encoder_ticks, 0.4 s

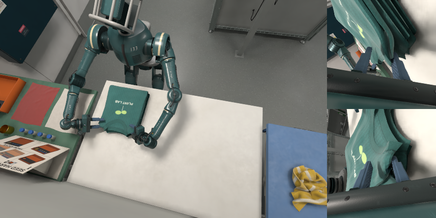R joints 66 20 -50 42 -70 101 -43, 546 -108 876, -36 77 -53, 74 -11 -67, 42. L joints 77 26 -84 46 -40 89 131, 545 107 879, -34 -78 -52, 74 12 -66, 42. Torso joints 322. Base. Camera 723 427 1886, -33 -13 -93, -22 97 -6
2795,2278,1478,2530,1255,3197,1562,42,2922,2348,1089,2568,1592,3063,3541,42,322,0,0,2048

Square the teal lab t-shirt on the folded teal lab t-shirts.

2794,2303,1488,2570,1233,3123,1566,42,2934,2379,1092,2614,1567,2974,3557,42,322,0,0,2048
